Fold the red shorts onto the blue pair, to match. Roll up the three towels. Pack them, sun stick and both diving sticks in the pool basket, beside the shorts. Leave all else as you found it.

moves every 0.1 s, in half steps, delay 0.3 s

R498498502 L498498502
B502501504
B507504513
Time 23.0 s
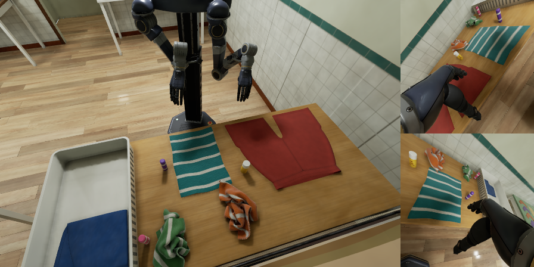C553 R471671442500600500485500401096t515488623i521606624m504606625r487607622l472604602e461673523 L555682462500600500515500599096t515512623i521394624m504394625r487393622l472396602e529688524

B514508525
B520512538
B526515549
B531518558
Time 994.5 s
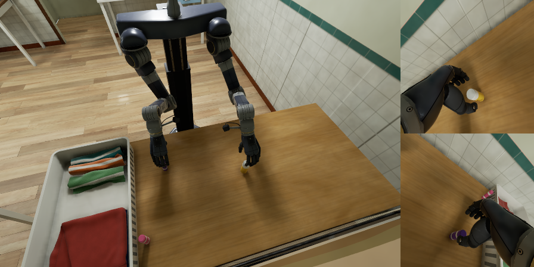C553 R451700361502600501519501402061t515509624i521585625m504585625r488585622l473587609e444691450 L553700360498600501465499594062t515492624i521415626m504414625r487414622l472412609e550681456

hold
hold
hold
hold
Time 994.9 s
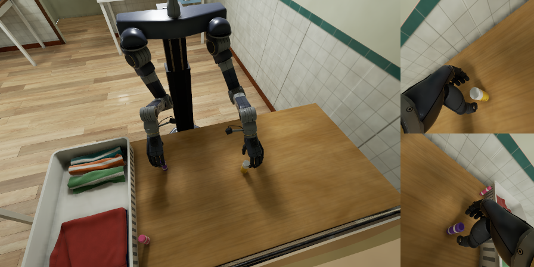C553 R448702362500600500518500402061t515509624i521585625m504585625r488585622l473587609e440693452 L556702360500600500465500594062t515492624i521415626m504414625r487414622l472412609e550682457

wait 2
R498510502t500506500i500495500m500495500r500495500l500496500 L498510500t500498500i500499500r500503500l500504500
R498522502 L498524500t501492500i500502500m500502500
R498528500i500495500m500495500r500495500l500496500e494504511 L498532502t500497500m500503500
R496526501i500499500m500499500r500497500l500497500 L498532502t500495500r500501500
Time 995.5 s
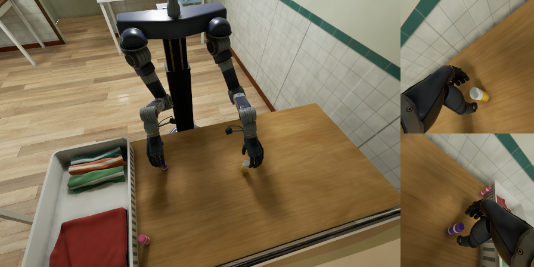C553 R448703362500600500518500402059t515510624i521584625m504584625r488584622l473586610e440693453 L556703360500600500465500594062t515491624i521415626m504414625r487415622l472413609e550682457

R498524502t500509499i500495500m500498500 L500530502t500489499i500506499m500504499
R498526502t500502500i500499500m500499500 L500530502t500502500i500501500m500501500
R498526500t500507500i500495500m500497500 L500530500500500498500e502502508
R498526500t500497500i500501500m500499500 L498530500i500498500
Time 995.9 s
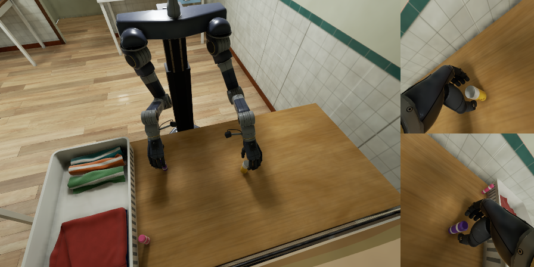C553 R447709362500600500518500402048t515516624i521579625m504580625r488579622l473581610e437694456 L556710360500600500465500594050t515483624i521418626m504418625r487417622l472416609e549684459

R498524500 L500530502
R498522500 L500528502
R498514502 L500516502
R498504502500500500500
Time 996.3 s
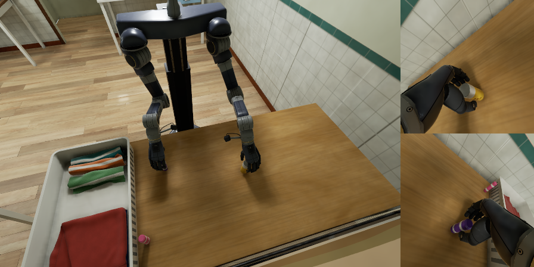C553 R447715362500600500518500402045t515518624i521577625m504578625r488579622l473581610e434695458 L556718360500600500465500594055t515488624i521418625m504418625r487417622l472416609e548685461

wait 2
Rt500505500i500495500m500495500r500495500l499497500 Lt500494500i500505500m500505500r500505500l500506500
hold
Ri500495500m500495500r500495500l500497500 Li500505500m500505500r500505500l500506500
Rt500503500i500495500m500495500r500495500l500496500 Lt500496500i500505500m500505500r500505500l501506500
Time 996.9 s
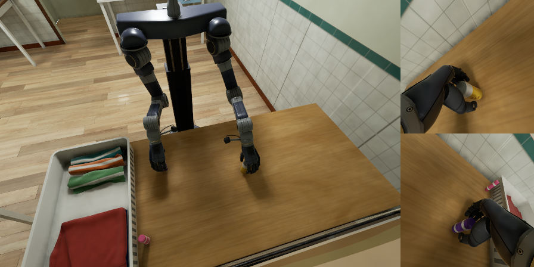C553 R447717362500600500518500402047t515516624i521578625m504578625r488579622l473581610e433695458 L556720360500600500465500594055t515488624i521418625m504418625r487417622l472416609e548685461

Rt500503500i500495500m500496500r500495500 Lt500497500i500505500m500505500r500505500l501506500
Rt500503500i500495500m500496500r500495500l500496500 Lt500497500i500505500m500505500r500506500l500506500
Rt500503500i500495500m500496500r500495500l500496500 Lt500496500i500505500m500505500r500506500l500505500
Rt500503500i500495500m500496500r500495500l500496500 Lt500496500i500505500m500505500r500506500l500505500
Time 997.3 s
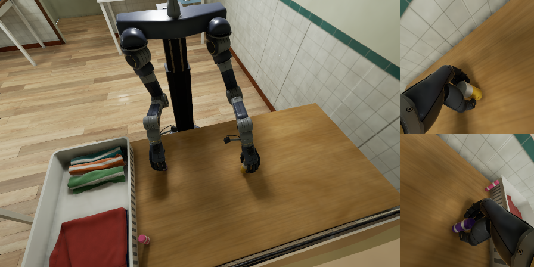C553 R447717362500600500518500402034t515521624i521570625m504571625r488572622l472576610e433695458 L556720360500600500465500594042t515482624i521425625m504425625r487424622l473425609e548685461

Rt500503500i500495500m500496500r500495500l500495500 Lt500496500i500505500m500505500r500506500l500505500
Rt500504500i500495500m500496500r500495500l500495500 Lt500501500i500505500m500502500r500506500l500505500
Rt500499500i500499500m500496500r500494500l500495500 Lt500497499i500501499l500502500
Rm500495500r500494500l500494500 Lt501490498i500503499m500502499
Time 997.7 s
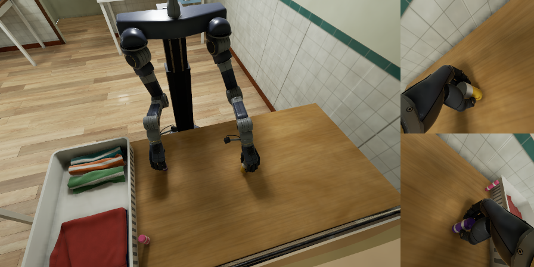C553 R447717362500600500518500402025t515525624i521564626m504566625r488565622l472571610e433695458 L556720360500600500465500594032t515478624i521431625m504431626r487432622l472432609e548685461

Rt500506499i500496499m500500499l500493500 Lt501484497i500504499m500503499
Rt501513497i500493498m500500499 Li500506498
Rt500511498i500495499m500501500 Li499509498m501506498r500501500l500501500
Ri500494498m500498499 Lt500487497m501507498
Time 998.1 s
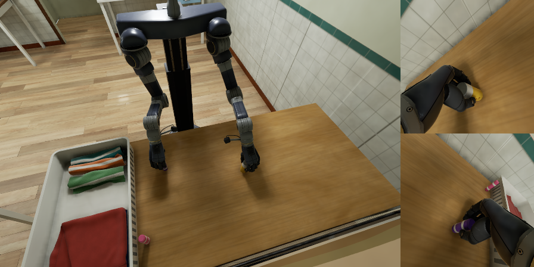C553 R447717362500600500518500402024t515523624i521563626m504562626r488558622l472564610e433695458 L556720360500600500465500594030t515477624i521432625m504431626r487437622l472435609e548685461

Rt501509498m500497499
Rt501510498i499492498m500496499l500498500
Rt501511498
hold
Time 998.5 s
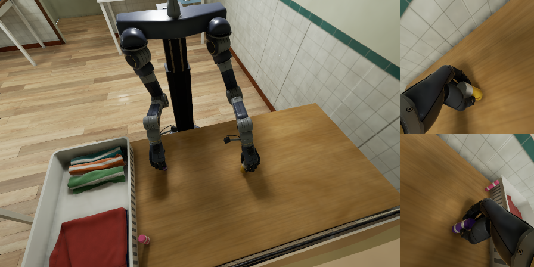C553 R447717362500600500518500402022t515526624i521562626m504564625r488557622l472560610e433695458 L556720360500600500465500594029t515476624i521432625m504431626r487438622l472436609e548685461

hold
Ri500491497
Rt502512497
Rm500496498
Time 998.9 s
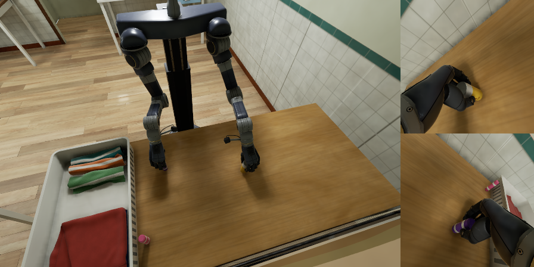C553 R447717362500600500518500402021t515527624i521562626m504563625r488557622l472558610e433695458 L556720360500600500465500594029t515476624i521432625m504431626r487438622l472436609e548685461

hold
Rt501513497
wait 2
R498482502t502514497i499491497 L497482503
R498464502 L495464503
R500458500t502514496i499490497 L493458504
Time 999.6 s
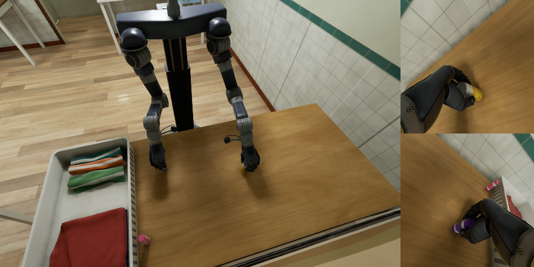C553 R447717362500600500518500402021t515527624i521562626m504563625r488557622l472558610e433695458 L556720360500600500465500594029t515476624i521432625m504431626r487438622l472436609e548685461

R500460502t501514496 L489460505
R500462502 L487464505
R498468502 L483466506500502500500
R498470502 L479470507
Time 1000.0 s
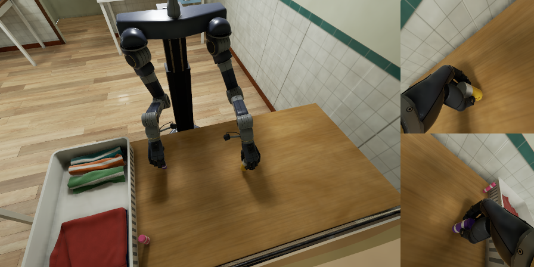C553 R447709362500600500518500402021t516527624i521562626m504563625r488557622l472558610e437694455 L555712360500600500465500594029t515476624i521432625m504431626r487438622l472436609e548684460

R498472502 L477472507500502500500
R496474501 L473472508500502500500
R496472501 L467472509500502500500
R497472503 L459472511500504500500
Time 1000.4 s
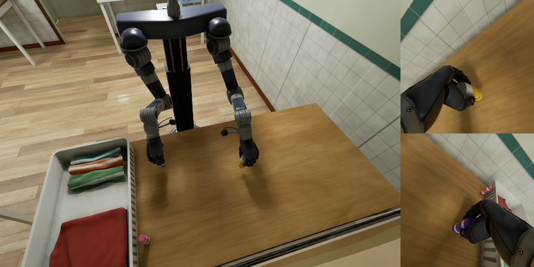C553 R447702362500600500518500402021t515527624i521562626m504563625r488557622l472558610e441693452 L550705361500600500466500594029t515476624i521432625m504431626r487438622l472436609e548684459

R497474503 L454474512
R495476503 L448474513500502500500
R497476503 L444476516500502500500
R497476503e521488483 L440476517500502500500
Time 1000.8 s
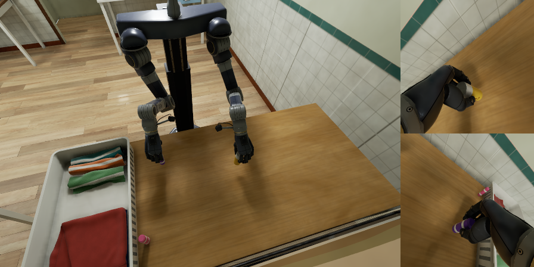C553 R446696362500600500518500402021t515527624i521562626m504563625r488557622l472558610e444691449 L542700363500600500468500595029t515476624i521432625m504431626r487438622l472436609e547684457

R495478503 L434478516500504500500e493494485
R495480503 L430478517
R492480502 L426480518500502500500
R493482504 L420482519
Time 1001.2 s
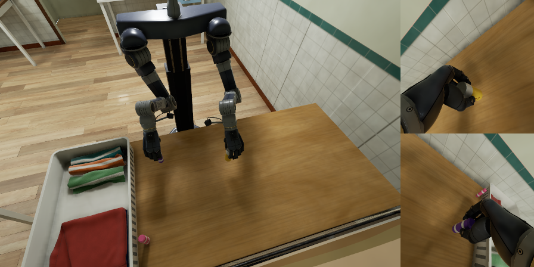C553 R446692362500600500518500402021t515527624i521562626m504563625r488557622l472558610e447689446 L529695366500600499470501595029t515476624i521432625m504431626r487438622l472436609e545684455

R493482504 L416482520500502500500
R495484503 L411484523502504502500
R493486504 L409486524
R492488502 L405488523500502500500
